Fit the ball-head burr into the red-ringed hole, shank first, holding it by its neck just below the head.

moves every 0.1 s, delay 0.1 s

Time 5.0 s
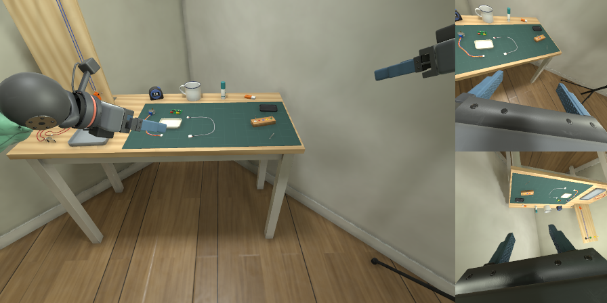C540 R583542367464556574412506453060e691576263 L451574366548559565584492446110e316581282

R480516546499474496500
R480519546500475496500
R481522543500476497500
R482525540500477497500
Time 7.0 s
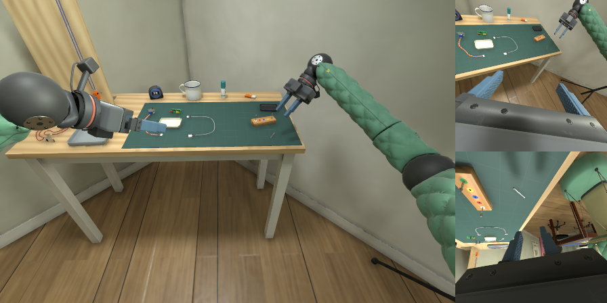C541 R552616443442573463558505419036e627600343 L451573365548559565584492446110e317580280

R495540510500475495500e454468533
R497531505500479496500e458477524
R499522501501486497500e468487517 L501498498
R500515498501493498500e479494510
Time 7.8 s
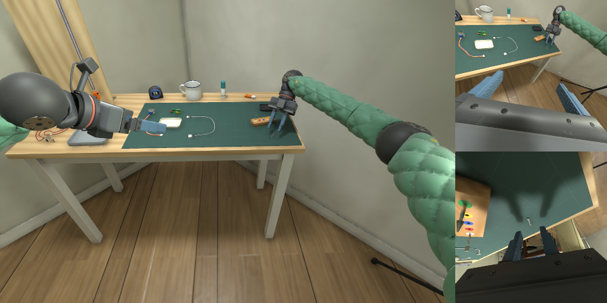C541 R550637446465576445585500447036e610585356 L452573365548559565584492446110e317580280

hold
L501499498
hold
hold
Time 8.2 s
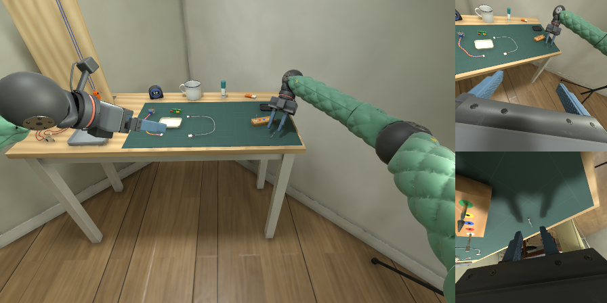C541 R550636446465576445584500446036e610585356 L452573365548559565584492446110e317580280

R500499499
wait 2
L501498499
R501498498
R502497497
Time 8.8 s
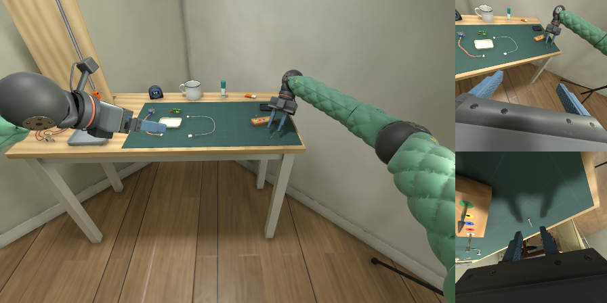C541 R549637446465576445584500446036e610585356 L452573365548559565584492446110e317580280

hold
hold
hold
R500499498500500500479
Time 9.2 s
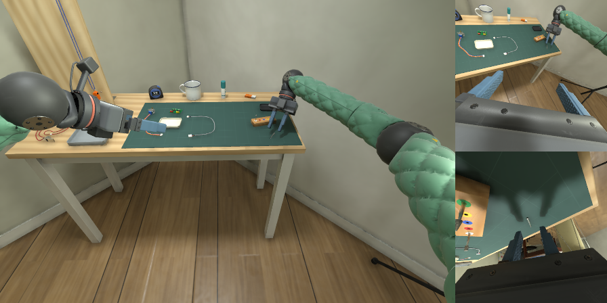C541 R550636446465576445584500446036e610585356 L452573365548559565584492446110e317580280

R501502498
R501504497
R501505497
R500504497
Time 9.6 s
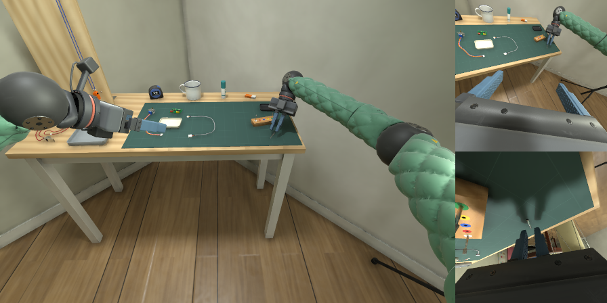C541 R550638445465576445584500446015e611585356 L452573365548559565584492446110e317580280

R500504498
R501504498
R501505498
R501504499
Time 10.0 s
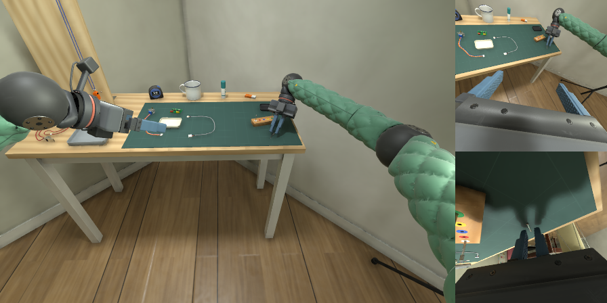C541 R550640445465576445584500446015e610587356 L452573365548559565584492446110e317580280

hold
R501500499
R501500498
R501500498
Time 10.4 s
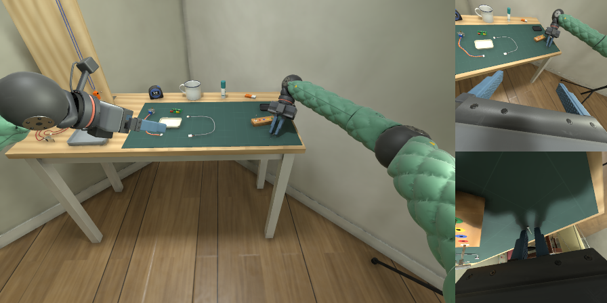C541 R550641445465576445584500446015e610587356 L452573365548559565584492446110e317580280

R501500499
R500501499
hold
R501498498
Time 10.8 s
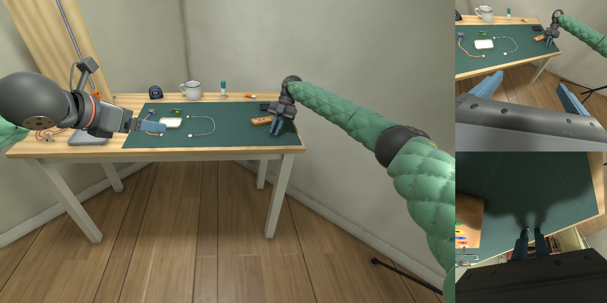C541 R550642445465576445584500446014e610587356 L452573365548559565584492446110e317580280

hold
hold
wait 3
R501499500501500500485
hold
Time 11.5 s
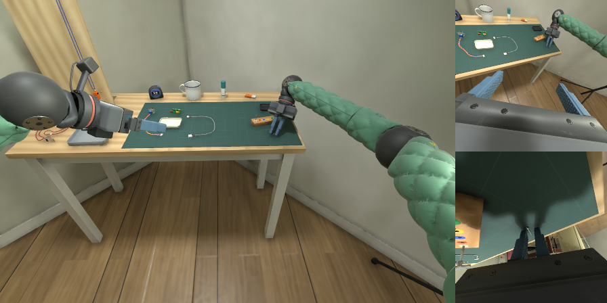C541 R550642445465576445584500446015e610587355 L452573365548559565584492446110e317580280

hold
hold
hold
hold
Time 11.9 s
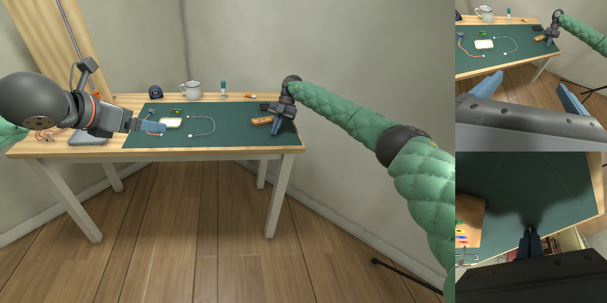C541 R550642445465576445584500446002e610587355 L452573365548559565584492446110e317580280

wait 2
R500493499504499500500
R500486499509497499500
R499479501516494497500
R497477504522492495500
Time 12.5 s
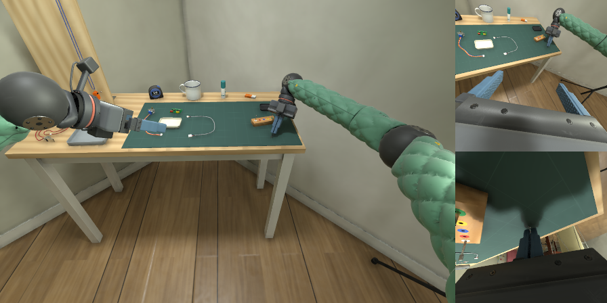C541 R550640445467579449585502448002e613586354 L452573365548559565584492446110e317580280

R495478507526490495500
R494481510526490495500
R493485513525491495500
R491488515526491495500
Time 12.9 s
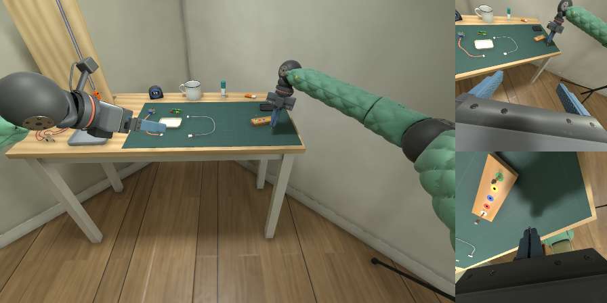C541 R548631449479595476592511463002e623579352 L452573365548559565584492446110e317580280

R492490515526490495500
R491492516526490495500
R491494516525491496500
R491497517526491496500
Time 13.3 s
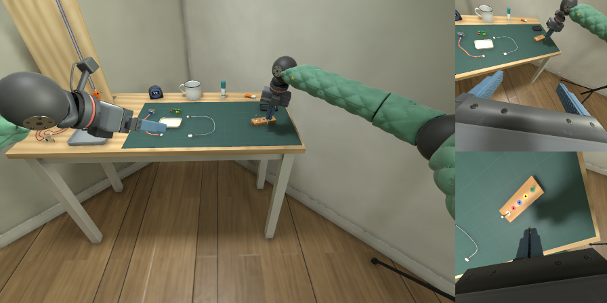C541 R543627456487599510597514481002e628576349 L452573365548559565584492446110e317580280

R492499516526490495500
R492500515526490495500
R494501513526490495500
R495503511526491495500
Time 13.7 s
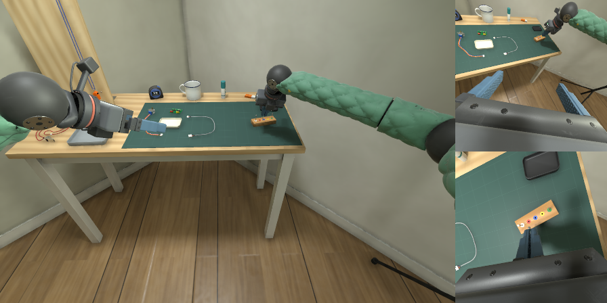C541 R540627463490589544599511500002e633577347 L452573365548559565584492446110e317580280

R497503507522492496500
R499502504517494497500
R500501502512496498500
R499501500508497499500
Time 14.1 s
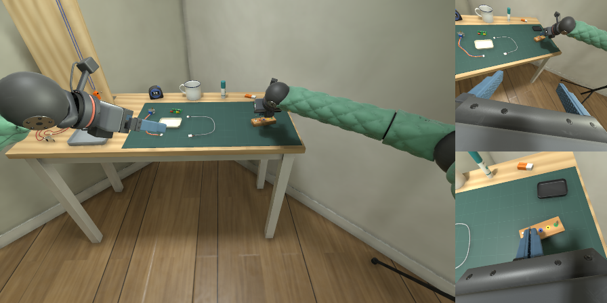C541 R538628467489572569599502514002e637581343 L452573365548559565584492446110e317580280

R501500500
hold
hold
R501499499
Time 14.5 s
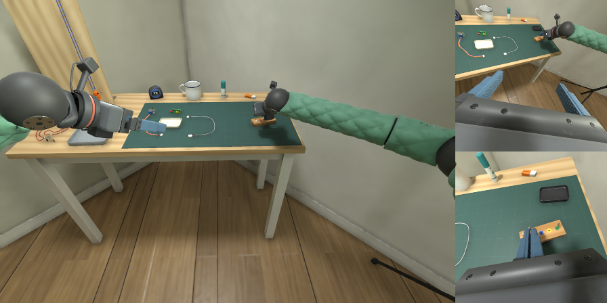C541 R538629467488567573599500517002e638582342 L452573365548559565584492446110e317580280

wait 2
R501502500
R501504501
R501504501501500500500
hold
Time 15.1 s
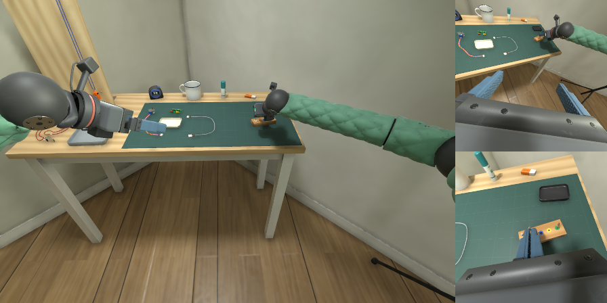C541 R538631468488567573599500517002e638583342 L452573365548559565584492446110e317580280

R501500499
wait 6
R500499498
hold
R500500499
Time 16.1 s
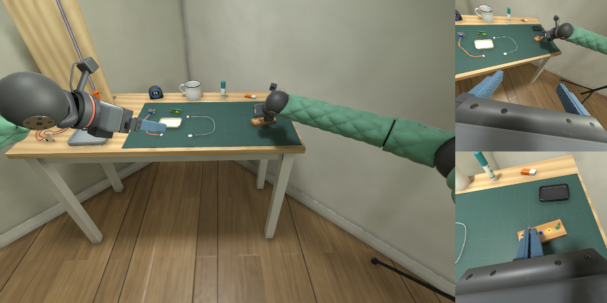C541 R538631468488566574599500517002e638583342 L452573365548559565584492446110e317580280

hold
hold
R501499498
hold
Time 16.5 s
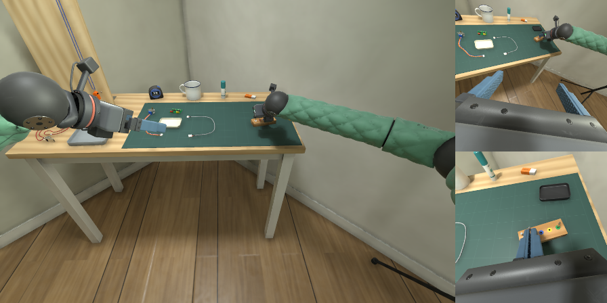C541 R537632468488566574599500517002e637584342 L452573365548559565584492446110e317580280

R502499499
hold
R501499500
hold
R500499499
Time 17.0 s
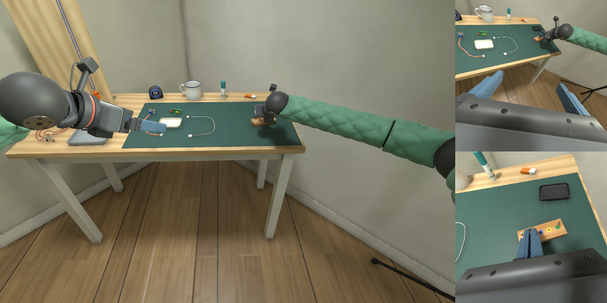C541 R538632468488566574599500517002e637584342 L452573365548559565584492446110e317580280

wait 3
R501499499
hold
R501500499
R501501499
R500503499
R500504499
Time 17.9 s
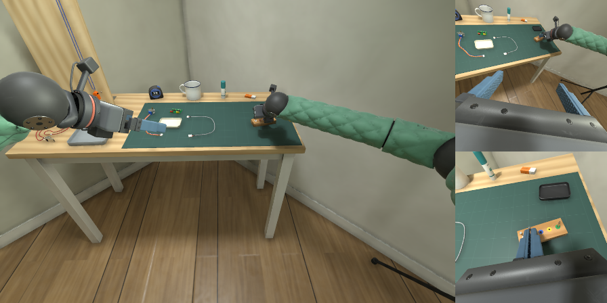C541 R538633468488567574599500517002e637584342 L452573365548559565584492446110e317580280

R501504499
R501503499
R501502499
R500501499
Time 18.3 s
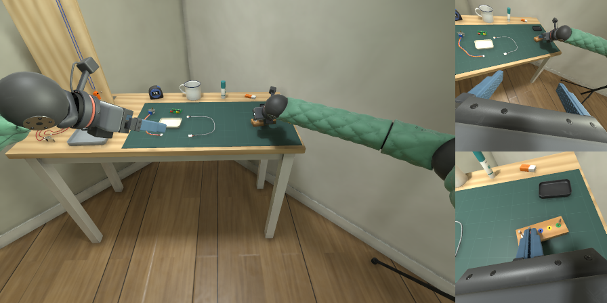C541 R538635468488567574599500517002e637585342 L452573365548559565584492446110e317580280

R501500499
hold
R501499499
hold
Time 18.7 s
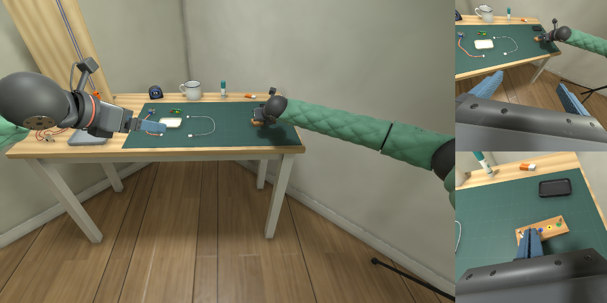C541 R538636468488566574599500517002e637585342 L452573365548559565584492446110e317580280

hold
R501499499500500500510
R501499499500500500507
hold
hold
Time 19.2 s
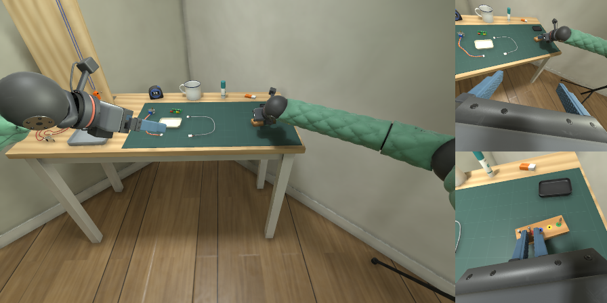C541 R538636468488567574599500517010e637586342 L452573365548559565584492446110e317580280

R501497498
R501494494
R502491488
R504487482
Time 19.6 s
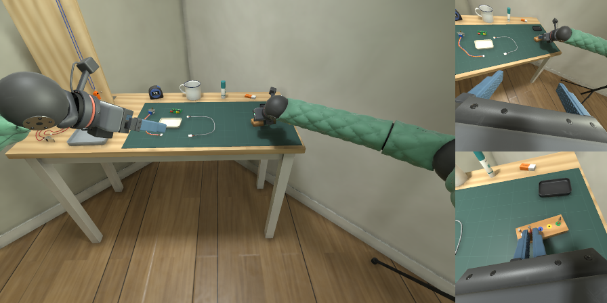C541 R538635466488567574599500517008e638585341 L452573365548559565584492446110e317580280

R505484480
R504486483
R502491488
R502495494
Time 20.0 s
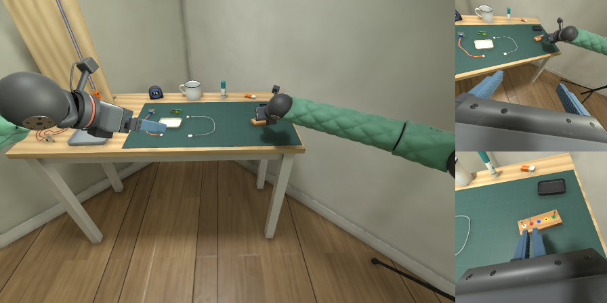C540 R539630459488566574599500517008e642583338 L451573365548559565584492446110e317580281

hold
hold
hold
hold
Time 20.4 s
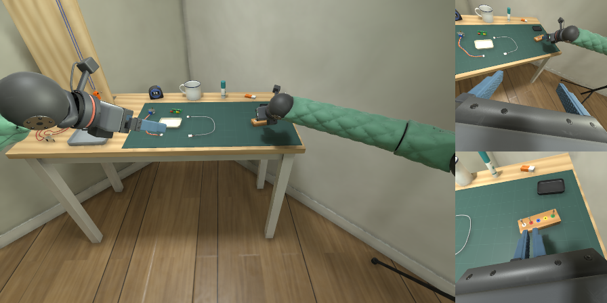C541 R539629459488567574599500517008e643583338 L452573365548559565584492446110e317580280

R502491493500500500540
R503481486500500500540
R504469480500500500540
R504464478500500500540
